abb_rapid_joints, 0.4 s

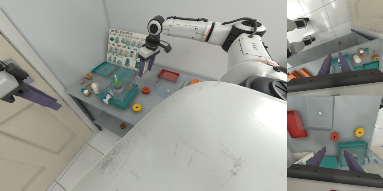R joints 103 80 -103 98 89 -77 17, 470 -469 185, 22 2 -98, -2 100 1, 75. L joints 83 10 -63 72 83 -99 -29, 525 -13 260, 0 -26 -97, 100 3 -1, 30. Torso joints 382. Base. Head -49 49. Camera 122 -59 569, 44 -50 -75, -75 -66 0
T_ROB_R: MoveAbsJ [102.7,80.1,-102.5,97.6,89.3,-77.5,16.7], vmax, fine, tool0;
T_ROB_R: g_MoveTo 75.2;
T_ROB_L: MoveAbsJ [83.4,10.3,-62.8,72.1,82.9,-99.4,-28.6], vmax, fine, tool0;
T_ROB_L: g_MoveTo 29.9;
Set_torso [382.4];
Set_base [0.0,0.0,0.0];
Set_head [-48.7,48.6];

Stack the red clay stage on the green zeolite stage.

T_ROB_R: MoveAbsJ [94.6,79.1,-110.3,95.9,85.5,-62.8,18.8], vmax, fine, tool0;
T_ROB_R: g_MoveTo 75.1;
T_ROB_L: MoveAbsJ [83.4,10.3,-62.8,72.2,82.9,-99.3,-28.6], vmax, fine, tool0;
